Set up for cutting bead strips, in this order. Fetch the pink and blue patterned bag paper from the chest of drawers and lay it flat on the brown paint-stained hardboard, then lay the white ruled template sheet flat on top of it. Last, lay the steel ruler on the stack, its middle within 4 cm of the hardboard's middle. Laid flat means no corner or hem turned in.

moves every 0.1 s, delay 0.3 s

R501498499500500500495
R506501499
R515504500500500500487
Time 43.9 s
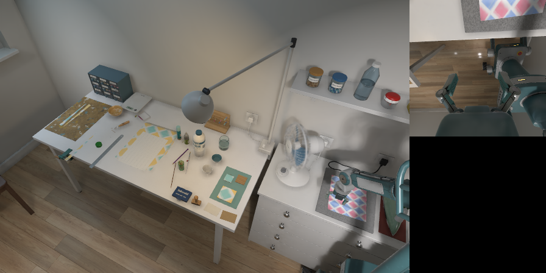C546 R657798428501600500590499456070

R524508501500499500500
R531511501501499500488
R537513501501499500500
R542514502500499500485
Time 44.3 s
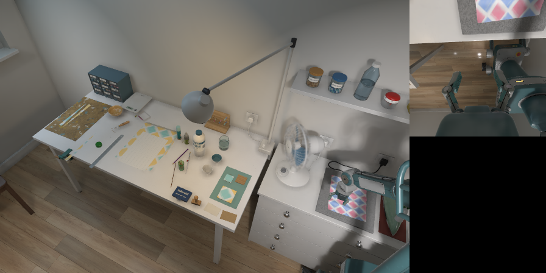C546 R662800429500600499590499456057

R544516503500498500500
R544517502500498500484
R541520501
R536525502501499499488
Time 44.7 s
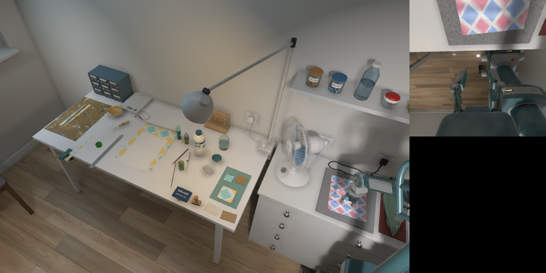C546 R678807429500600500591500457036

R526531501
R513535500
R504532499
R501526499
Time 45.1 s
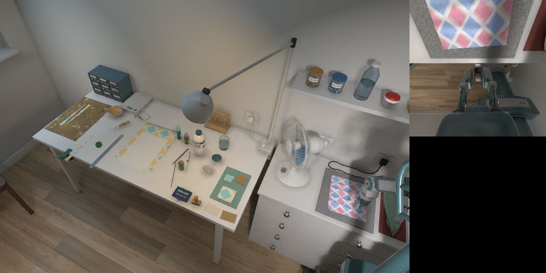C546 R693815430500600500591500459018

R500516499
R500506499
hold
hold
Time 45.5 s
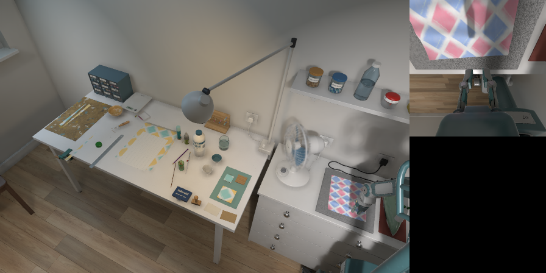C546 R697831431500600500591500460017

hold
hold
hold
R501496498
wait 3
R500503499
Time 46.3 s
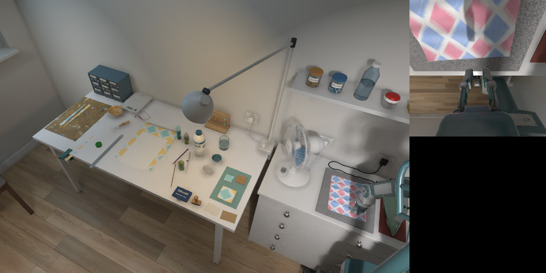C546 R697831430500600500591500459017

R501509500
R502514501500499501500
R502516501500498501500
R502517500
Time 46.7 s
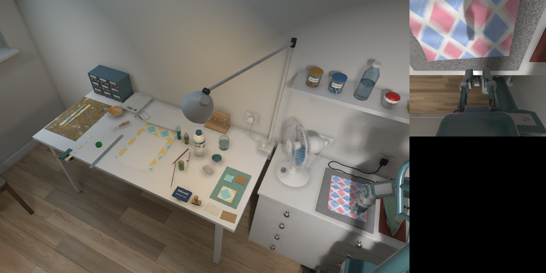C546 R697831430500600500591500459017

R501516500
R501513500
R501509499
R501505499
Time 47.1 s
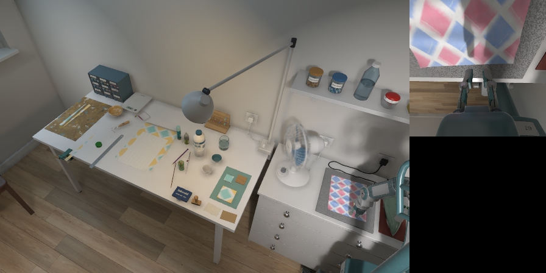C546 R697838431499600500592500461017

R500502499
R500501499
hold
hold
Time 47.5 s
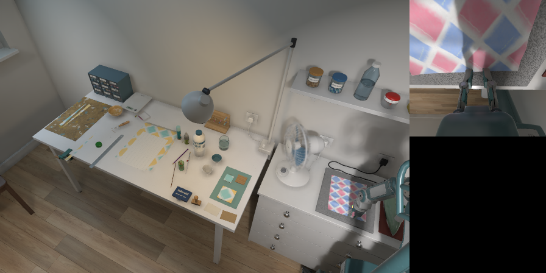C546 R698844431500600500592500461017

R500500499
hold
hold
R500500499500500500492
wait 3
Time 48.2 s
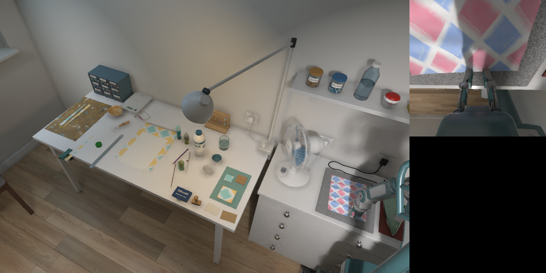C546 R698844431500600500592500461017

R500500499500500500497
hold
hold
R500501499500500501495
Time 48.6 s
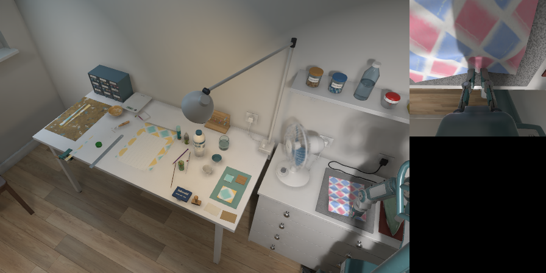C546 R698844431500600500592500461008

hold
R500500498
hold
R500500499
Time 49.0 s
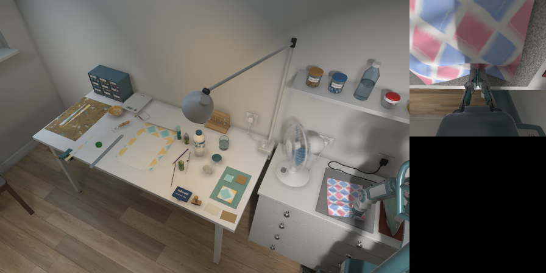C546 R698844431500600500592500461001

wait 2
R500489499
R500478499499500500500
R500467498498500501500
R500459498498500501500
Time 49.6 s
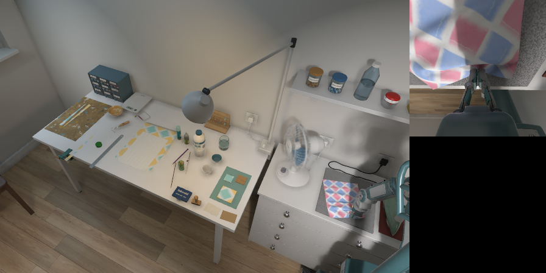C546 R698844431500600500592500461001

R501453499498500501500
R501451499497500501500
R501449498497500501500
R503449496497500501500
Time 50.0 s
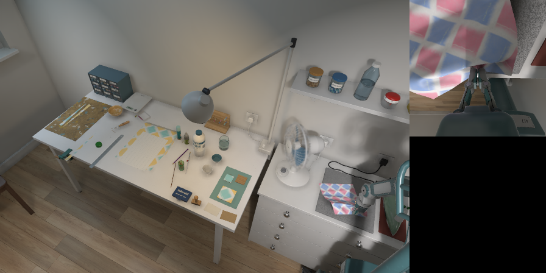C546 R698831431499600498592500461001

R505450494496500502500
R507451492495500502500
R511451491494500502500
R513453489493500503500
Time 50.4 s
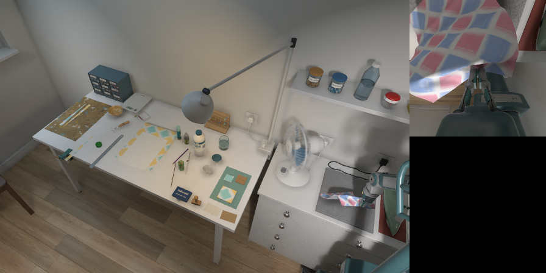C546 R698810431497600494592500461001

R514456487493500503500
R514461487493499503500
R512468489494500502500
R510476491495500501500
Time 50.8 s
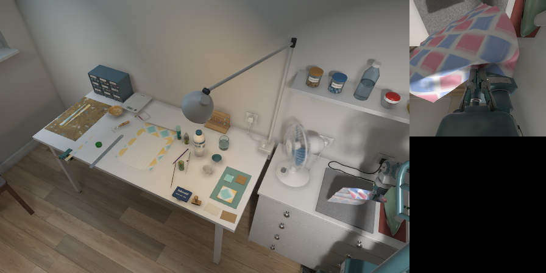C546 R702789427494599486592500461001

R506486495
hold
hold
hold
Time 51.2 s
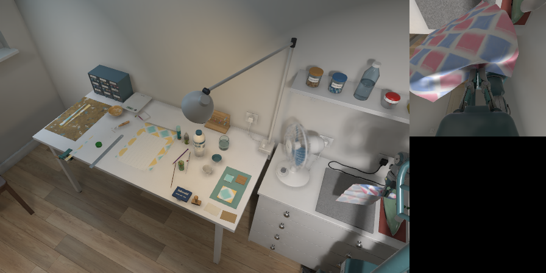C546 R707775423491597477592500461001

hold
hold
hold
hold
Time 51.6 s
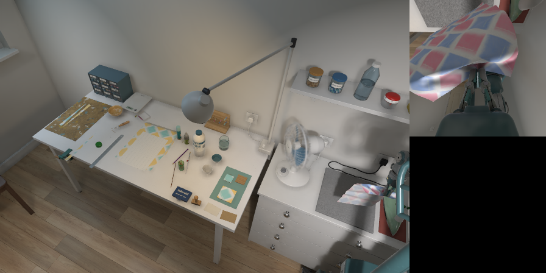C546 R707774422491597476592500462001

B499501500
B496505500
B492512500
B487519500
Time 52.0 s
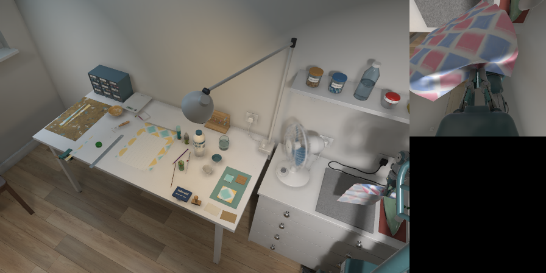C546 R707774422491597476592499462001

R497499500500500500500 B483525500
B479530499
B476535499
B473539500
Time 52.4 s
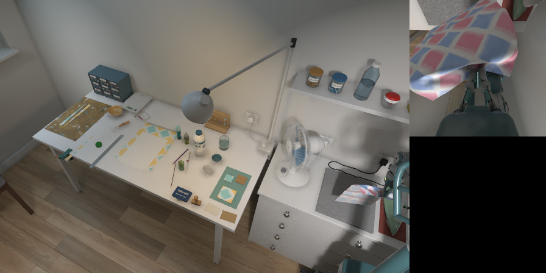C546 R703774421490597476592500462001

B470543500
B467547499
B465551499
B463553499
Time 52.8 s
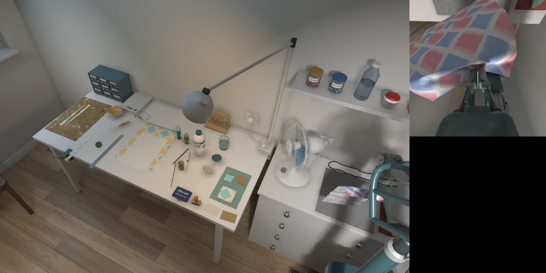C546 R687774419490597476592500461001

B461555499
B460557499
R499498499 B459558500
B459559500
